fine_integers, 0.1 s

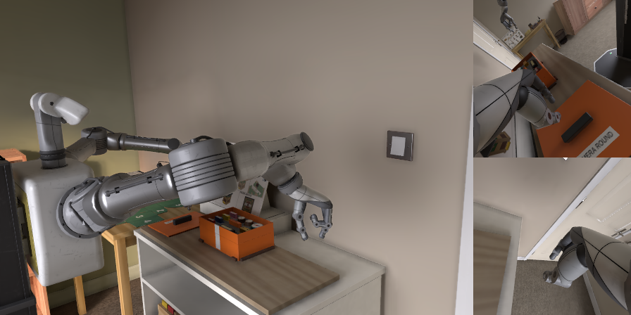R 549 -479 235, 0 0 -100, 87 -49 0, 16, tips 15 28 134, 16 74 135, 7 47 81, -11 44 71. L 606 266 115, 1 0 -100, 16 99 0, 12, tips 15 -30 134, 16 -70 135, 7 -47 80, -11 -43 71. Base. Camera -212 -1167 665, 59 78 -21, 79 -61 -4
54882,-47901,23506,-27075,-15933,79,1636,1483,2779,13404,1648,7352,13531,651,4716,8070,-1071,4351,7128,60591,26639,11470,2459,31194,-56,1200,1526,-3044,13397,1631,-6989,13514,708,-4739,8037,-1064,-4342,7140,0,0,0

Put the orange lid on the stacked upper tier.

54865,-47875,23510,-27081,-15931,81,1664,1454,2759,13404,1623,7400,13535,637,4709,8071,-1070,4349,7181,59980,30180,9600,-133,31377,-85,1199,1472,-3118,13392,1619,-6896,13503,618,-4777,7977,-1062,-4342,7150,-15,4,2
